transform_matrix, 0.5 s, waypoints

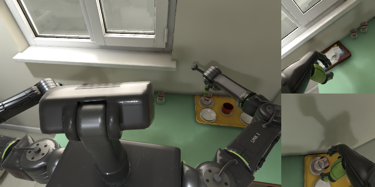R 633 -325 117, 3 5 -100, 80 -60 0, 67, tips 15 6 124, 24 87 125, 7 88 126, -10 40 65, -21 39 59. L 410 317 180, 1 -12 -99, -100 5 -2, 21, tips 15 -29 124, 23 -65 126, 7 -65 125, -10 -40 66, -21 -39 60. Base. Camera -108 -97 819, 68 16 -71, 17 -98 -5
right matrix: 0.598 0.801 0.033 0.633 0.799 -0.599 0.050 -0.325 0.059 -0.004 -0.998 0.117; gripper: 0.067; thumb: 0.015 0.006 0.124; index: 0.024 0.087 0.125; middle: 0.007 0.088 0.126; ring: -0.010 0.040 0.065; little: -0.021 0.039 0.059
left matrix: -0.057 -0.998 0.015 0.410 -0.991 0.054 -0.124 0.317 0.123 -0.022 -0.992 0.180; gripper: 0.021; thumb: 0.015 -0.029 0.124; index: 0.023 -0.065 0.126; middle: 0.007 -0.065 0.125; ring: -0.010 -0.040 0.066; little: -0.021 -0.039 0.060
base: 0.000 0.000 0.000

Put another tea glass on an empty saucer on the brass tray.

right matrix: 0.461 0.887 0.026 0.584 0.885 -0.461 0.056 -0.251 0.061 -0.003 -0.998 0.111; index: 0.024 0.088 0.125; middle: 0.007 0.089 0.126; ring: -0.010 0.040 0.066
left matrix: -0.056 -0.998 0.015 0.409 -0.991 0.054 -0.123 0.317 0.122 -0.022 -0.992 0.180; thumb: 0.015 -0.028 0.124; middle: 0.007 -0.065 0.126; little: -0.021 -0.039 0.059
